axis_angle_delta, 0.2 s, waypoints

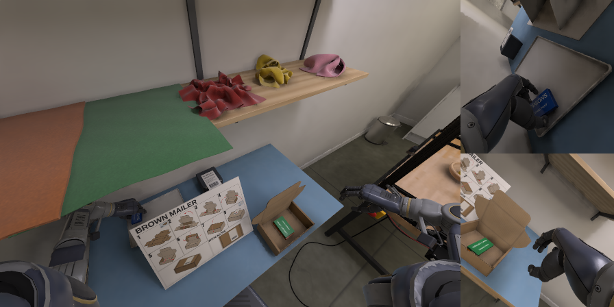R 391 -450 1049, 28 26 -93, 69 62 38, 36, tips 14 21 124, 23 72 125, 7 72 125, -10 40 66, -21 39 59. L 444 473 820, 20 8 -98, -38 92 0, 36, tips 15 -12 124, 15 -82 126, 6 -43 73, -10 -40 66, -21 -39 59. Base. Head 0 45. Camera 114 0 1592, 71 0 -71, 0 -100 0

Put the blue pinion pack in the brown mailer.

right position: 0.0 0.0 0.0; rotation: 1.00 -0.08 -0.01 0.1; gripper: 3.6; thumb: 0.0 0.0 0.0; middle: 0.0 0.0 0.0; ring: 0.0 0.0 0.0; little: 0.1 0.0 0.0
left position: 0.0 0.0 0.0; rotation: 0.60 -0.08 0.80 0.1; gripper: 3.9; thumb: 0.0 0.2 0.0; index: 0.0 -0.2 0.0; middle: 0.0 0.0 0.1; ring: 0.0 0.0 0.1; little: 0.0 0.0 0.0
base: 0.0 0.0 0.0
head: -0.1 0.0
